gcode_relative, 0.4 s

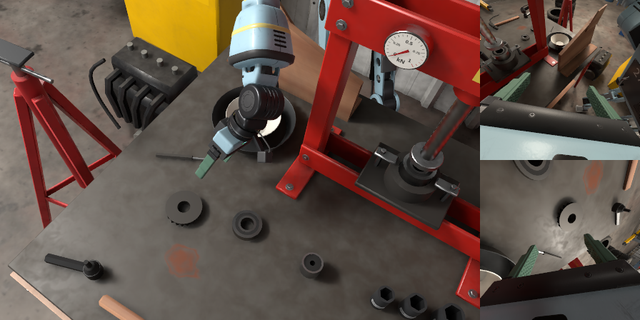R 557 -650 115, 8 -51 -86, 61 -66 45, 90. L 436 21 325, -9 -82 -57, -98 19 -11, 110. Camera 1072 -698 947, -52 11 -84, 18 98 1

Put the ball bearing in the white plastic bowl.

T1 G91 G1 X25.4 Y7.5 Z4.9 A3.5 B-11.5 C-10.5 S89.9
